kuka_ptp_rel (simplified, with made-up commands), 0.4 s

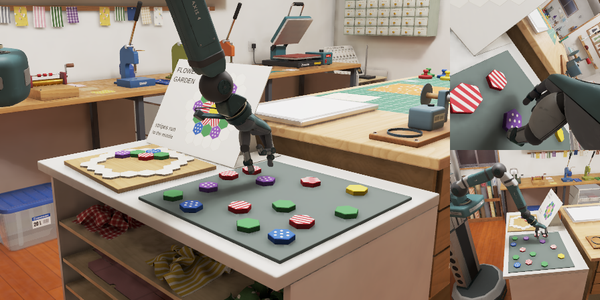R joints -8 63 96 -19 -17, 658 90 53, 10 -16 -98, 93 37 3, 33, tips 15 13 124, 15 80 125, 6 43 74. Torso joints 748. Base. Camera 137 -961 399, 36 90 -25, 92 -38 -1

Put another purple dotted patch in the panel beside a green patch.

PTP_REL {A1 0.77, A2 3.97, A3 -3.51, A4 -0.26, A5 -0.24}
GRIP(32.8)
